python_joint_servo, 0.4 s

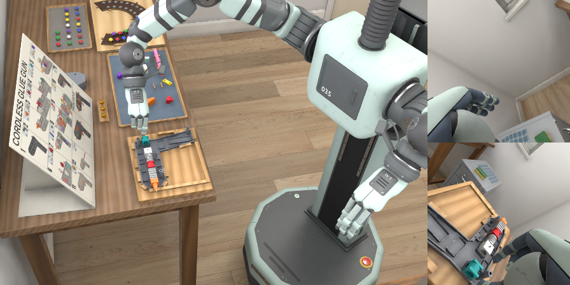R joints 125 24 -25 79 -58 -31 -63, 528 -324 78, 5 2 -100, 42 91 4, 18, tips 13 18 105, 12 61 106, 5 36 62, -9 34 56. L joints 170 61 50 120 79 -17 -37, 419 309 305, 0 0 -100, -100 0 0, 81, tips 13 10 103, 18 -89 104, 3 -89 105, -11 -90 102. Torso joints 665. Base. Camera 1007 569 1096, -44 -53 -73, -80 60 4
right.servo_j([2.185, 0.419, -0.439, 1.382, -1.019, -0.537, -1.093])
right.gripper.move(0.018)
right.move_thumb(0.013, 0.018, 0.105)
right.move_index(0.012, 0.061, 0.106)
right.move_middle(0.005, 0.036, 0.062)
right.move_ring(-0.009, 0.034, 0.056)
left.servo_j([2.975, 1.061, 0.867, 2.086, 1.383, -0.290, -0.645])
left.gripper.move(0.081)
left.move_thumb(0.013, 0.010, 0.103)
left.move_index(0.018, -0.089, 0.104)
left.move_middle(0.003, -0.089, 0.105)
left.move_ring(-0.011, -0.090, 0.102)
torso.move(0.665)
base.move(0.000, 0.000, 0.000)

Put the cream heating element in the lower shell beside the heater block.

right.servo_j([2.199, 0.500, -0.497, 1.360, -1.069, -0.603, -1.139])
right.gripper.move(0.025)
right.move_thumb(0.013, 0.014, 0.105)
right.move_index(0.012, 0.065, 0.106)
right.move_middle(0.005, 0.037, 0.062)
left.servo_j([2.976, 1.060, 0.867, 2.088, 1.384, -0.291, -0.644])
